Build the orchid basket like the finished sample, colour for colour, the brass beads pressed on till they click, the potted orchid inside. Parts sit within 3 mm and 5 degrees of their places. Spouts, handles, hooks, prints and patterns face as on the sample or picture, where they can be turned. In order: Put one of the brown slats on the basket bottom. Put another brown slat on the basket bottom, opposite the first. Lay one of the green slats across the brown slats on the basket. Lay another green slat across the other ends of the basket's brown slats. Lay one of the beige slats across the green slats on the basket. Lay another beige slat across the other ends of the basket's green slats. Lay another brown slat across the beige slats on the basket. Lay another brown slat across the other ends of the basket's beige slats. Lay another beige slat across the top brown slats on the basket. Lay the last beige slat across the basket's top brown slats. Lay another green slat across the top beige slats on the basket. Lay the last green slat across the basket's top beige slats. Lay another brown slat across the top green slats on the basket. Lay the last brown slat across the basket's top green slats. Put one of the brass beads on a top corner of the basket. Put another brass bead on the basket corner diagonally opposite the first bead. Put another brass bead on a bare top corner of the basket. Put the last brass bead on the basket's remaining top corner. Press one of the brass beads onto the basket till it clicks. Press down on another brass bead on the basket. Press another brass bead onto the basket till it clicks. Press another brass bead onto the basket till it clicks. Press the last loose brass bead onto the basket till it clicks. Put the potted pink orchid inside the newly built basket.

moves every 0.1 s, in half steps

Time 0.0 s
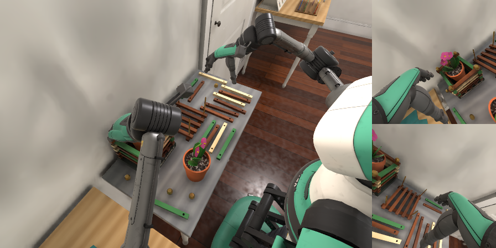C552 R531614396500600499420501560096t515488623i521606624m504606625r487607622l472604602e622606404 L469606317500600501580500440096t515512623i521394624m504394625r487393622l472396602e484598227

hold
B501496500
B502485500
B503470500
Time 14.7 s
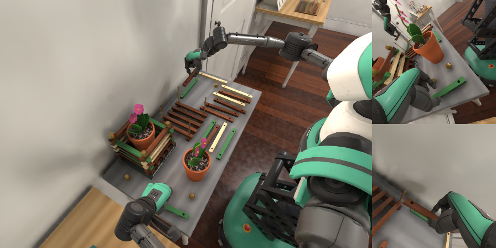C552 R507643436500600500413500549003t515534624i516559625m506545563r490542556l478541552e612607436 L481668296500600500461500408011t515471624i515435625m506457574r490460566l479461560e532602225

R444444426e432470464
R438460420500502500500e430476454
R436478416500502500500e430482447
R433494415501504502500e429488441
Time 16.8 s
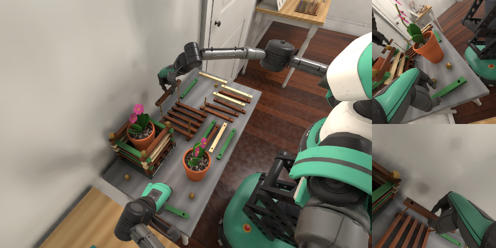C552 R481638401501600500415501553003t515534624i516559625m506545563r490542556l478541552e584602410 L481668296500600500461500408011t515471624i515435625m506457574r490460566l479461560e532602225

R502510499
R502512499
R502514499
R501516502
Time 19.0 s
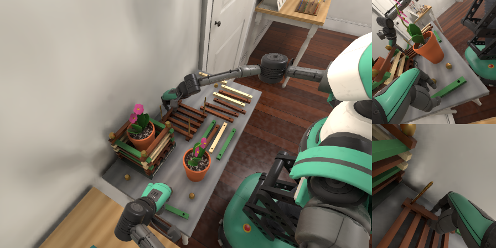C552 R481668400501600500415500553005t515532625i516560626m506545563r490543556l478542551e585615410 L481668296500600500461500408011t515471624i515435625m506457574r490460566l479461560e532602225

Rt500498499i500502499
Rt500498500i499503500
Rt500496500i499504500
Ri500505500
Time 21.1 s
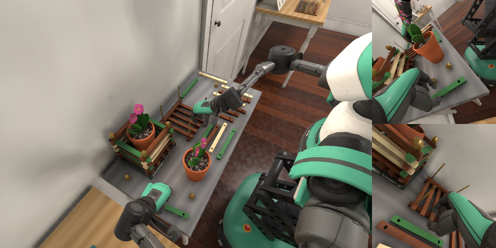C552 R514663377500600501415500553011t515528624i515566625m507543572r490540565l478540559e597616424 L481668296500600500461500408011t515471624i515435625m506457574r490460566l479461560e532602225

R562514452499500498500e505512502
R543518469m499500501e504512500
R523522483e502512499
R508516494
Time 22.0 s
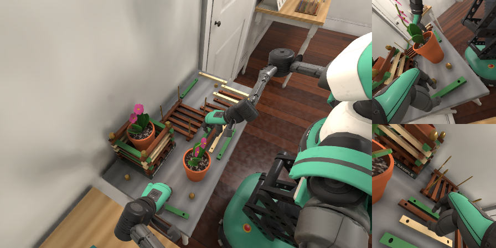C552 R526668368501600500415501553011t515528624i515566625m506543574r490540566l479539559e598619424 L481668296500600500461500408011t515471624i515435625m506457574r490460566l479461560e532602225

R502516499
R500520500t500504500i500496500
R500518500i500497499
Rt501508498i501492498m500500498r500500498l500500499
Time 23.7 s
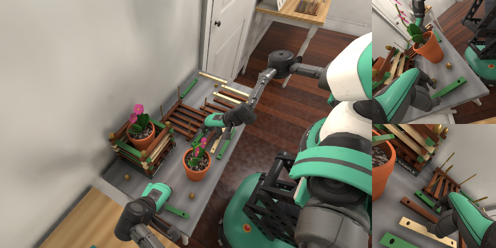C552 R526672368501600500415501553019t515523624i515571625m506544574r490540566l478539559e598621424 L481668296500600500461500408011t515471624i515435625m506457574r490460566l479461560e532603225

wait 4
Rt500504500i500496500
hold
Rt500504500i500496500
Rt500501500i500499500
Rt501506499i501493499m500500499r500500499
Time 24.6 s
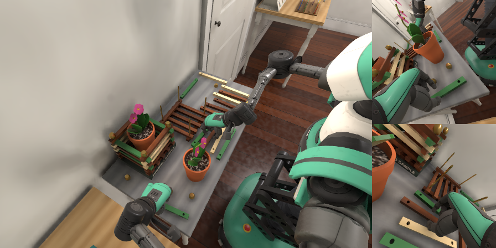C552 R526672368501600500415501553013t515527624i515568625m506544574r490540566l478539559e598621424 L481668296500600500461500408011t515471624i515435625m506457574r490460566l479461560e532603225

Rt500499500i500499500m501500500r500500501
Rt500506499i500493499m500500499r500500499
Rt499499501i499501501m500500501r500500501
Rt500505499i500495499m499500500r500500499
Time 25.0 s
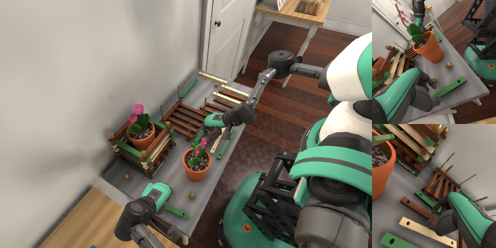C552 R526672368501600500415501553007t515531624i515563625m506543574r490540565l478539559e598621424 L481668296500600500461500408011t515471624i515435625m506457574r490460566l479461560e532603225

Rt500497501i500502501m500500501r500500501
R500502500i500502500
R502508499
R502514499t500499500
R500514500
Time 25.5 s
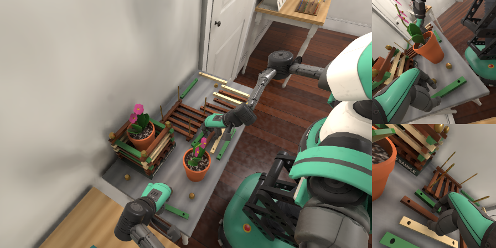C552 R526674368501600500415501553011t515528625i515565625m506544574r490540566l478539559e599622424 L481668296500600500461500408011t515471624i515435625m506457574r490460566l479461560e532603225

R501508502
hold
R500500500
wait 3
Rt500503500i500498500
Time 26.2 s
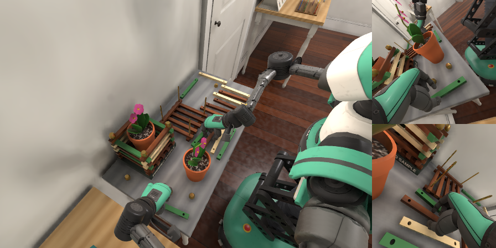C552 R526675368501600500415501553010t515529624i515565625m506544574r490540566l478539559e599622424 L481668296500600500461500408011t515471624i515435625m506457574r490460566l479461560e532603225

Rt500505500i500496500
Ri500496500
Rt500504500i500496500
Rt500504500i501495500
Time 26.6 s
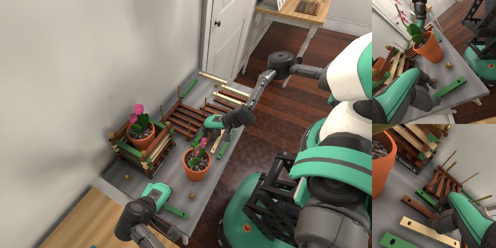C552 R526675368501600500415501553005t515533625i515562626m506543574r490540566l478539559e599622424 L481668296500600500461500408011t515471624i515435625m506457574r490460566l479461560e532603225

Rt500504499i501496499m500500499r500500499
Rt501510496i502489496m500500497r500500497l501500498
Rt501517493i502483493
Rt502518493m500500497r500500497l501501497
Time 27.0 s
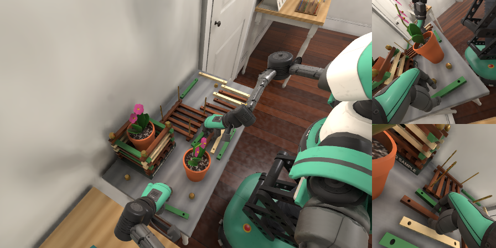C552 R526675368501600500415501553002t515534624i516560625m506544572r490540564l479539557e599622424 L481668296500600500461500408011t515471624i515435625m506457574r490460566l479461560e532603225

Ri503484494m500500497r500500497
R502498499t502517494m500500497r500500497l500500498
R502488499m500500497r500500497l500500498
R500474500m500500497r500500497l500500498
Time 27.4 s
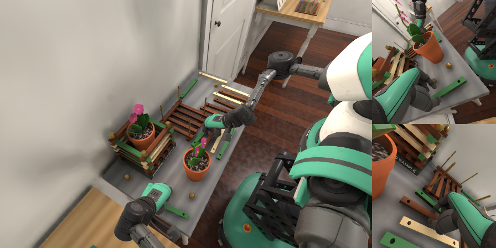C552 R526674368501600500415501553002t515534624i516560625m507544568r490540560l479540555e599622424 L481668296500600500461500408011t515471624i515435625m506457574r490460566l479461560e532603225

R498454501e498476505
R497438503m500500497r500501497l500501498e496468506
R495420509e497462508
R492412512m500500497l500501498e497460508
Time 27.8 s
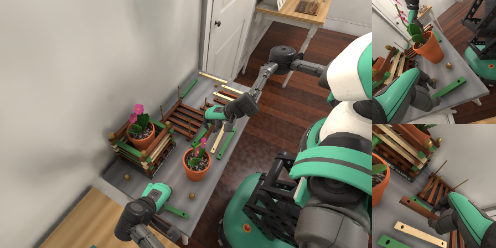C552 R525660369501600500415501553002t515534624i517560625m507544565r490541557l478541552e598616425 L481668296500600500461500408011t515471624i515435625m506457574r490460566l479461560e532603225

R484412520e499460507
R479418527m500501498r499501499l500501499e501462506
R473426538
R465436545501500502500
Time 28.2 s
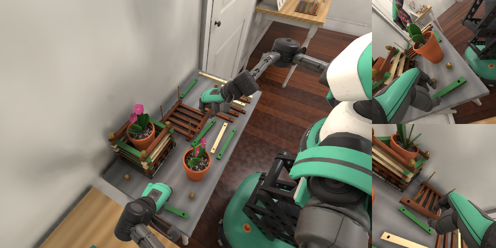C552 R520643375501600500415501553003t515534624i517560625m507545563r490542556l478542551e598608426 L481668296500600500461500408011t515471624i515435625m506457574r490460566l479461560e532602225

R464448548r500502499
R467460545
R474478535
R482496525
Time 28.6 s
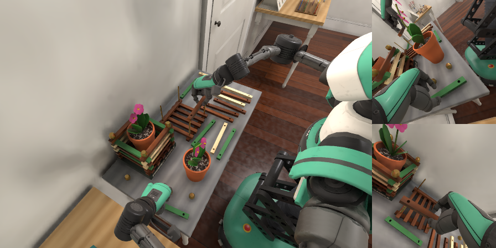C552 R513637384500600500415500553003t515534624i517560625m507545563r490543556l478542551e598605426 L481668296500600500461500408011t515471624i515435625m506457574r490460566l479461560e532602225

R492504512
R497504503
R500502500
hold
Rt503517495
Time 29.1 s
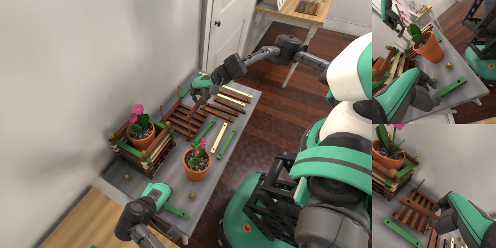C552 R513637385500600500415500553003t515534624i517560625m507545563r490543556l478542551e598605427 L481668296500600500461500408011t515471624i515435625m506457574r490460566l479461560e532603225

hold
R500500500
R500504500502502504500
R502510499502504506500
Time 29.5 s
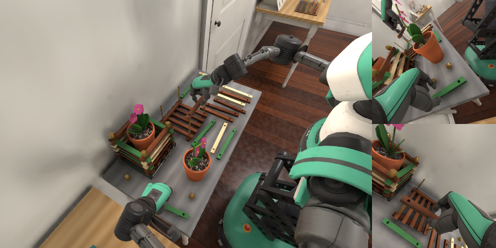C552 R513638385499600501415499553003t516534624i517560625m507545563r490543556l478542551e598606427 L481668296500600500461500408011t515471624i515435625m506457574r490460566l479461560e532602225

R502514499502504504500
R502518499
R500520500
R500524500e503504501
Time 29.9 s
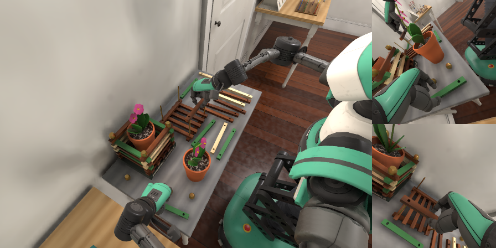C552 R513641385498600501416497555003t516534624i517560625m507545563r490543556l478542551e599607427 L481668296500600500461500408011t515471624i515435625m506457574r490460566l479461560e532603225

R502536499
R502552499
R501572497
R500586500t503517494i502484494
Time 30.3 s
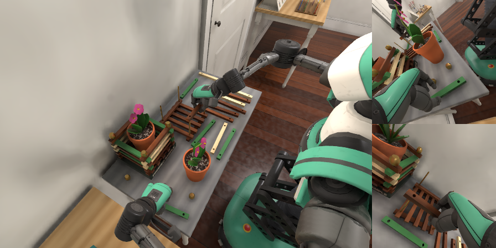C552 R513652385498600501416497555000t517542622i517552623m507545563r490543556l478542551e600612427 L481668296500600500461500408011t515471624i515435625m506457574r490460566l479461560e532602225

R498576501t500511496i501490496e504530498
R501572502e504526498
R502554499
R500536500i502490496
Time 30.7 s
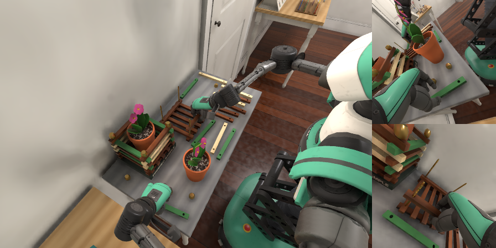C552 R513665385498600502416497555000t516542623i517552623m507545563r490543556l478542551e601618427 L481668296500600500461500408011t515471624i515435625m506457574r490460566l479461560e532603225

R500516500t501512495i502489496
hold
hold
Ri502488495
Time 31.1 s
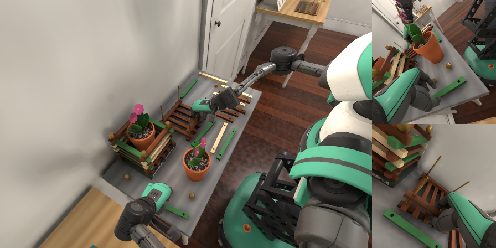C552 R513669385498600501416497555000t516542623i517552623m507545563r490543556l478542551e601619427 L481668296500600500461500408011t515471624i515435625m506457574r490460566l479461560e532603225

Rt500510496i501491496
Rt500503499i500497499
Rt500499500i500501500
Rt500499500i500501500
Rt500498500i500502500
Rt500498500i500503500
Rt500494500i499507500m500500502r500499501l500499501
